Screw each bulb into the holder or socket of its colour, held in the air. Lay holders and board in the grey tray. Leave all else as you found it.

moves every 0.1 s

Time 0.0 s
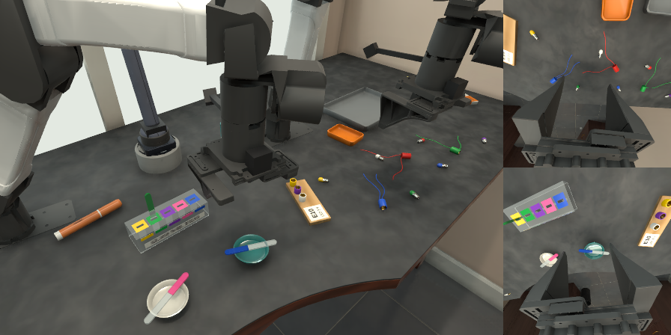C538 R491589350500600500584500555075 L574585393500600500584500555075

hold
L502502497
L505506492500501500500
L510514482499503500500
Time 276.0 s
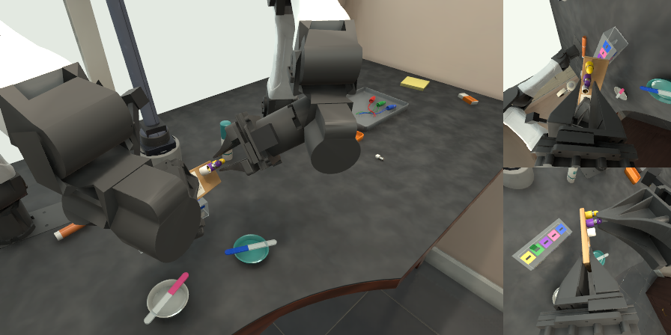C538 R479581343540570560585448505008 L485581355412547495544577454021

L500499500557470504500
L500499500558470504500
L500500500558469504500
L501500500557469504500
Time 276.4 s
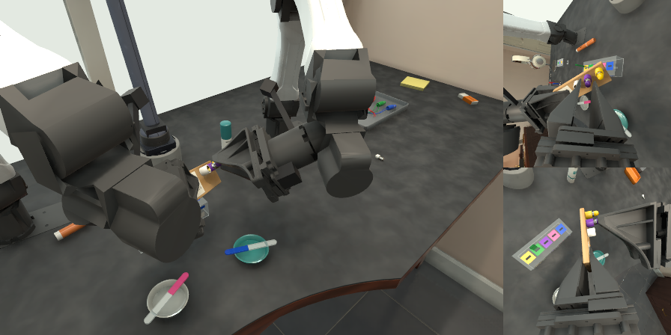C538 R479581343540570560585448505008 L485581355412546494541583536021

L501500500557469504500
L501500499557470504500
L500500499557470504500
L500500499557470504500
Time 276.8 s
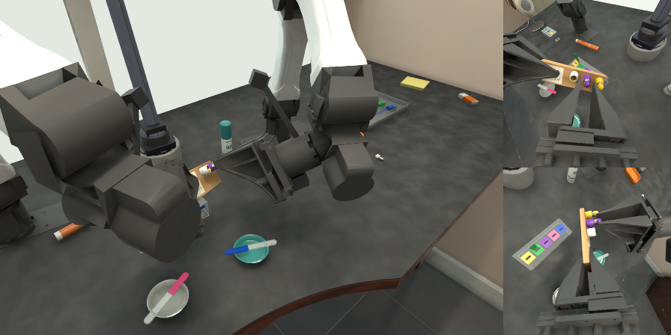C538 R479581343540570560585448505008 L485581355412546494511533594021

L501501499556470504500
L501501499556470504500
L501501499556470504500
L500501500548475503500
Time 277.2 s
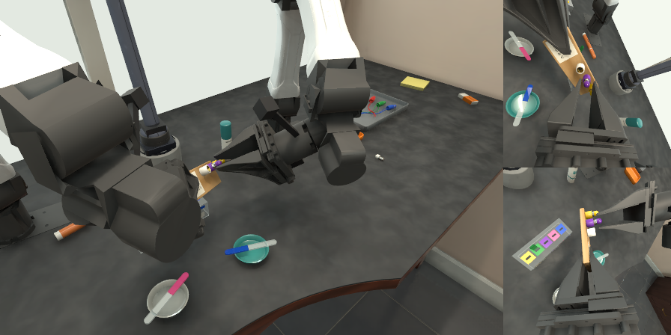C538 R479581343540570560585448505008 L485581354411546494474461588021

L501501500532483502500
L501500500517491501487
L500500500
hold
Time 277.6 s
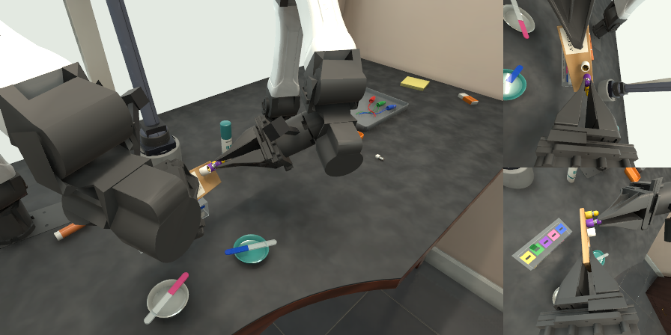C538 R479581343540570560585448505008 L485581354412546494465443574009

hold
L500500500489506499500
L500500500469517497497
L499500501452526496500
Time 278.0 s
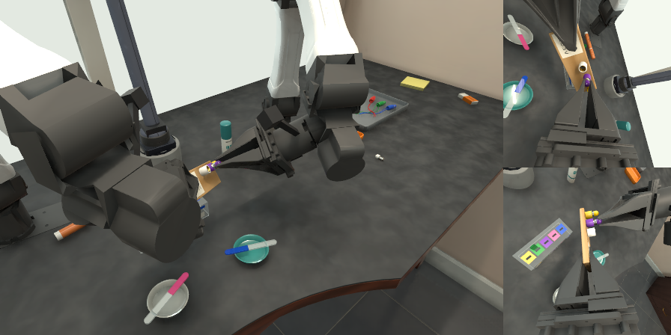C538 R479581343539570560585448505008 L485581354412547494475464590008

L499500501443530496500
L500500501442530496500
L500501500442531496500
L499501500442531496500
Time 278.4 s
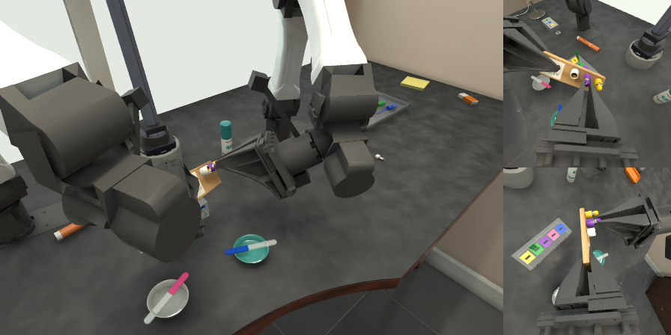C538 R479581343540570559585447505008 L485581355412547494513537592008

L499500500441531496500
L499500500442531497500
L500500500442531497500
L500500499443531497500
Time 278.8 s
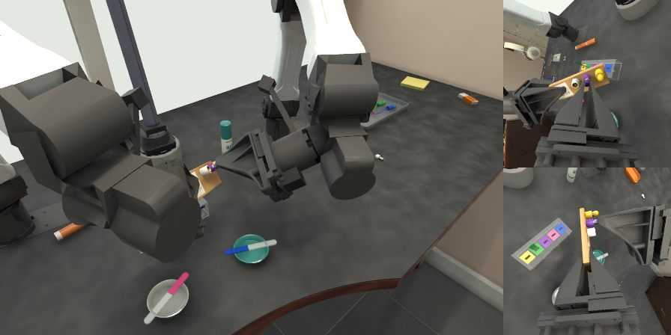C538 R479581343540570559585447505008 L485581355412546494543585530008

L499500499442531496500
L499500499441531496500
L499500499441531496500
L500500499441531496500
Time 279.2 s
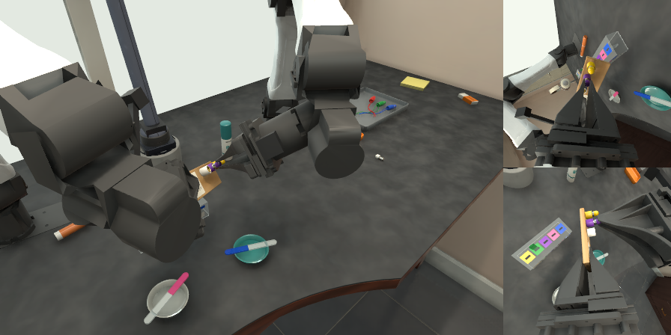C538 R479581343540570559585447505008 L485581355412547495542574447008

L500499499441531497500
L500499499441531497500
L499499498441531496500
L499499499441530496500
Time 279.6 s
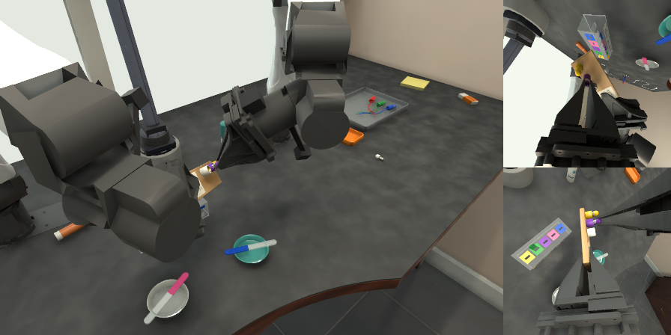C538 R479581343540570560585447505008 L485581354412547494512510401008

L499499499441531496500
L500499499453525497500
L499499500473514498500
hold
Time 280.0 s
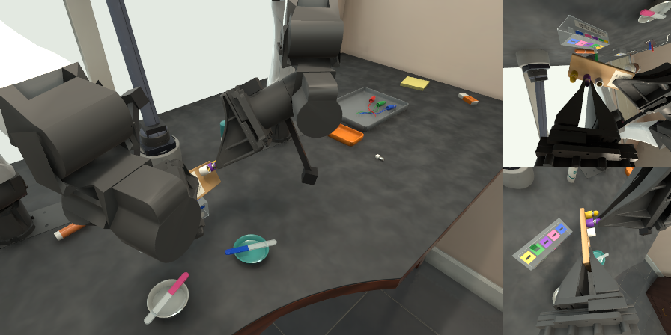C538 R479581343539570560585448505008 L485581354412547494485459410008

hold
L500500500500500501512
hold
hold
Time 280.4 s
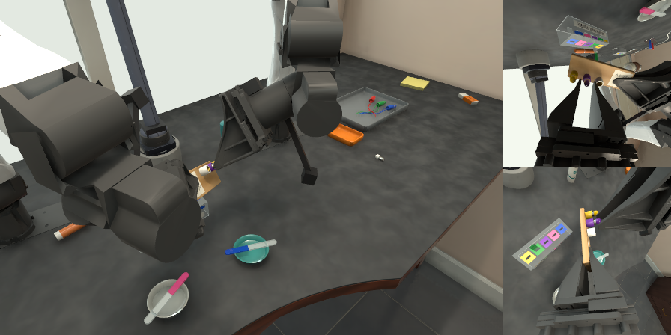C538 R479581343539570560585448505008 L485581354412547494485459410020

hold
L499500500503499500500
L499500500521490502500
L500500500541479503500
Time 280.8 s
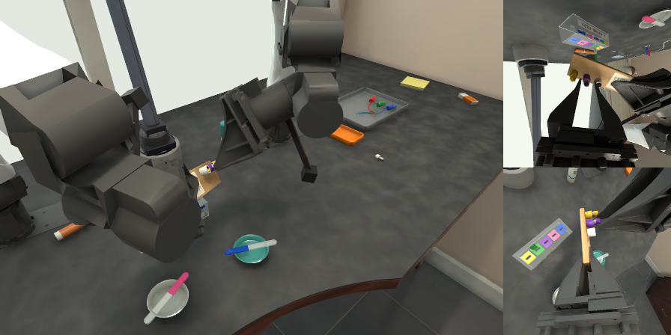C538 R479581343539570560585448505008 L485581354412547494493474404020

L500500501553472504500
L500500502557470504500
L499500502557470504500
L499500501557470504500
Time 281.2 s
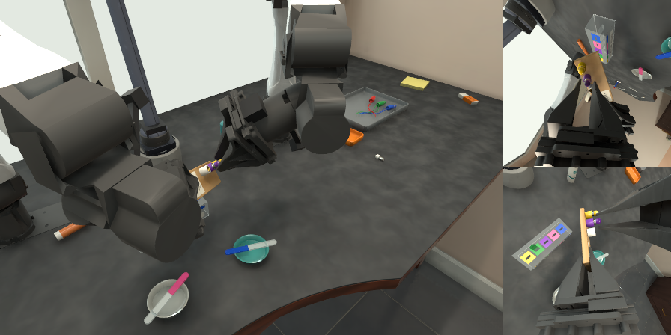C538 R479581343540570560585448505008 L484581354412547494529544415020

L500500501558470504500
L500500501558470504500
L500499501558470504500
L500499500557470504500
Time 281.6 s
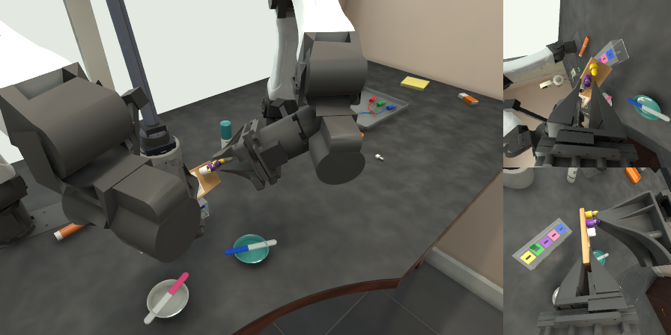C538 R479581343540570560585448505008 L485581355412547495547587484020

L500499499557470504500
L500500499557470504500
L500500500557470504500
L500500500557469504500
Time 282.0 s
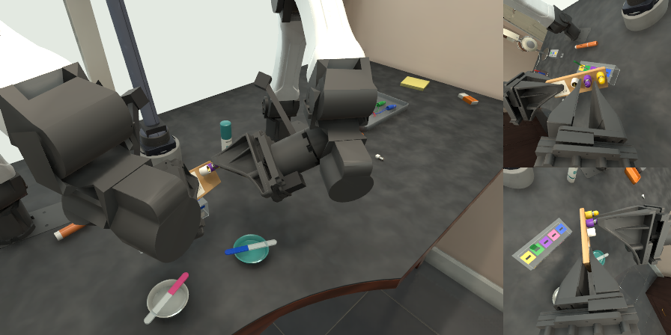C538 R479581343540570560585447505008 L484581355412546495533570564020

L501500499557470504500
L501500499557470504500
L501500499556470504500
L501500499557470503500
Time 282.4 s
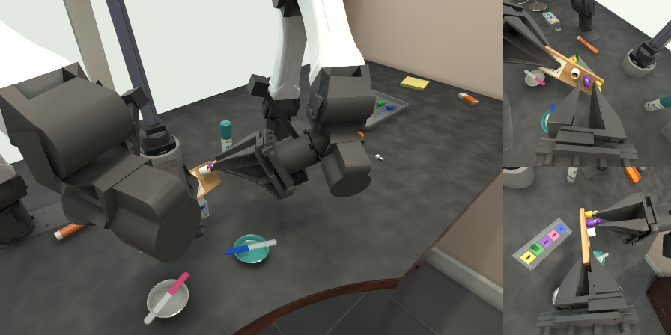C538 R479581343540570560585447505008 L485581355411546494496506600020

L500501499557470504500
L500501499553472504500
L501501500540479503500
L501500500524487501487
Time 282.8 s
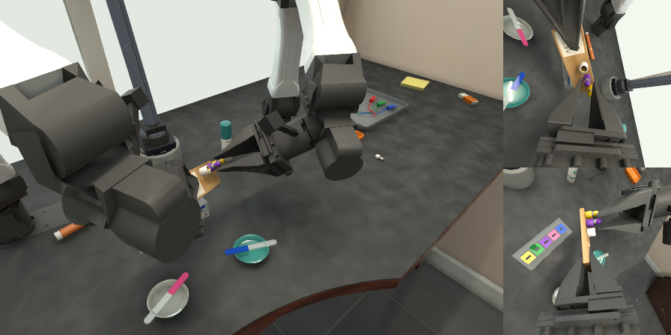C538 R479581343540570560585447505008 L485581354412546494467448579020

L500500500511494500500
L500500500
hold
L500500500497502500500
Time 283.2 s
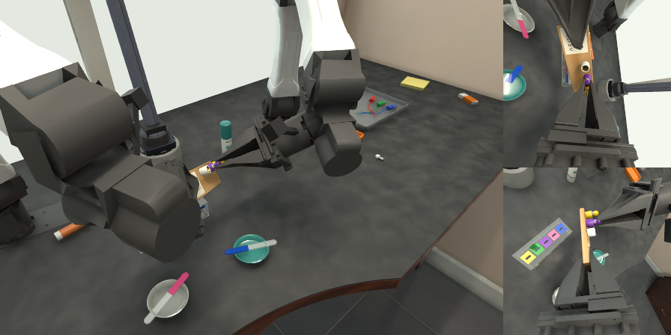C538 R479581343540570560585448505008 L485581354412547494465443575009

L500500500479511499497
L499500501459521497500
L499500501447528496500
L499501501443531496500
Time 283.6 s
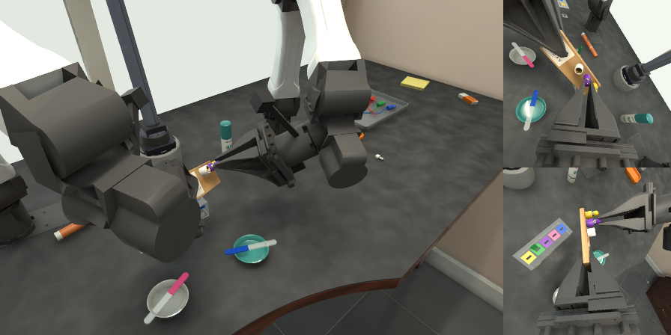C538 R479581343539570560585448505008 L485581355412547494488490599008

L500501500442531496500
L500500500441531496500
L500500500442531496500
L499500500442531496500
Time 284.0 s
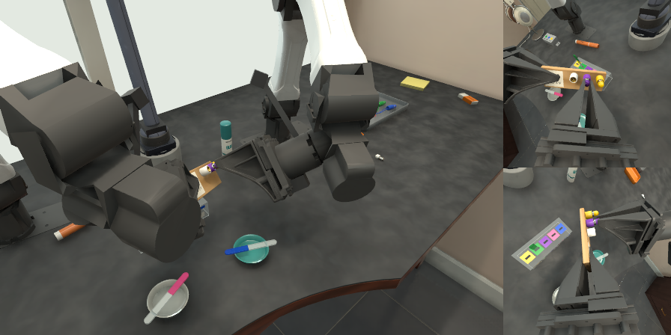C538 R479581343540570559585447505008 L485581355412547495528561575008

L499500500442531497500
L499500499442531497500
L500500499442531497500
L500500499441531497500
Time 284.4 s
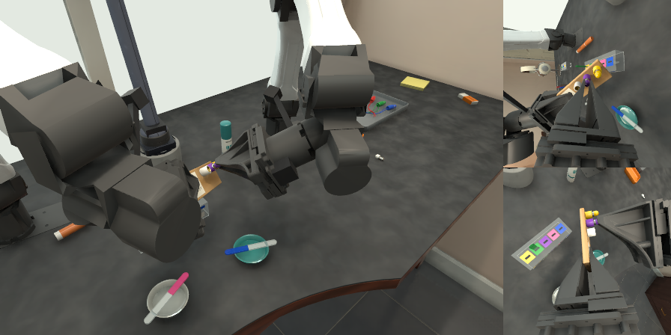C538 R479581343540570559585447505008 L484581355412547495547588498008

L499500499442530496500
L499500499441530496500
L499499499441531496500
L499499499441531496500
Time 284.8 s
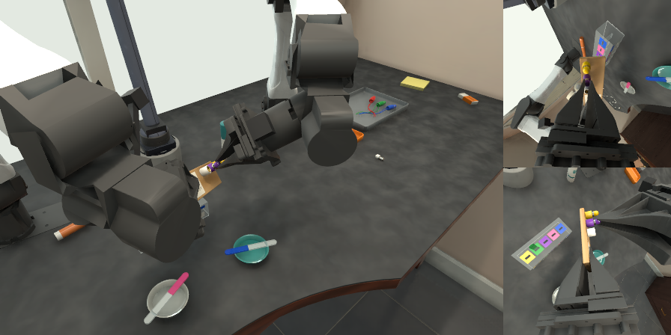C538 R479581343540570559585447505008 L484581355412547494534554423008

L499499499441531497500
L499499499440532497500
L499499499441532497500
L499498499444529497500
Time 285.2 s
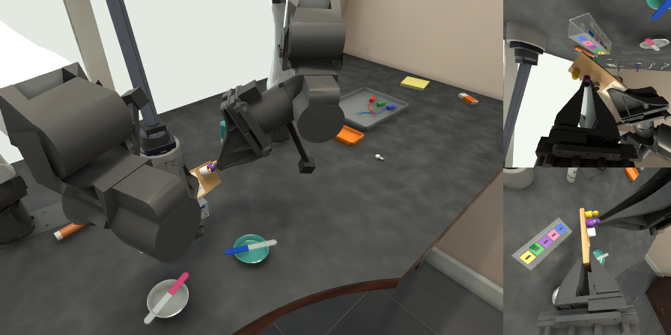C538 R479581343540570560585447505008 L485581354412547494497482402009

L499498499462520498500
L498498500482510499500
hold
L499499501498501501500
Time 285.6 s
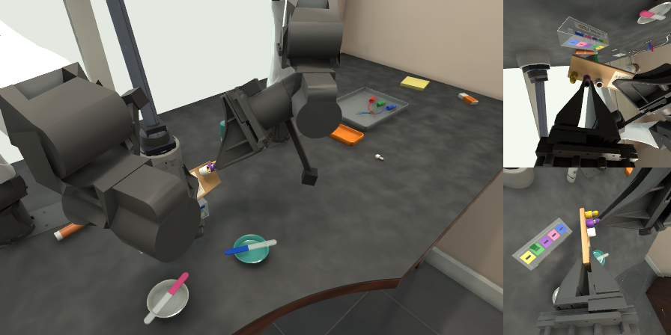C538 R479581343539570560585448505008 L484581354412547494485460410008

hold
hold
L499499500499501500512
hold
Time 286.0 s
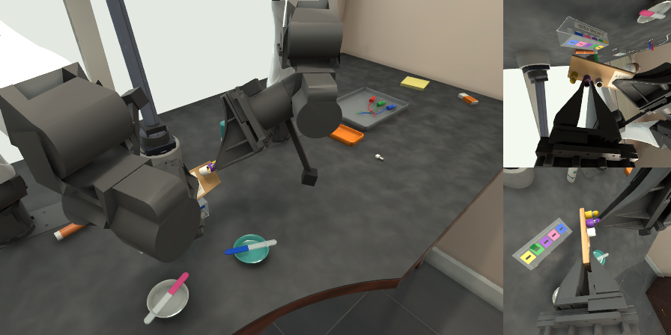C538 R479581343539570560585448505008 L484581354412547494484459410020

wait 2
L500499501500500501500
L503497501503499501500
L506495501505497501500
L509494501507496501500
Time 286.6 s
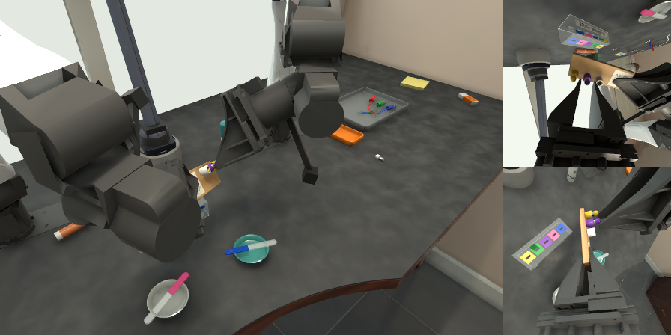C538 R479581343539570560585448505008 L486580354412547494486462409020

L509494501508496501500
L506495500
hold
hold
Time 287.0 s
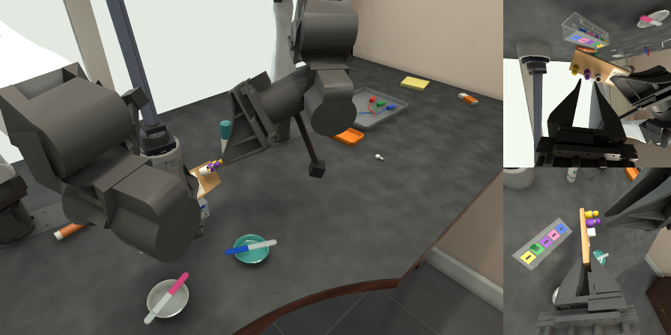C538 R479581343539570560585448505008 L488579354412547494489468406020

hold
L500500500
hold
L500500500
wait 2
L508498501502498499503
L519497503505494498500
L536502509510486493500
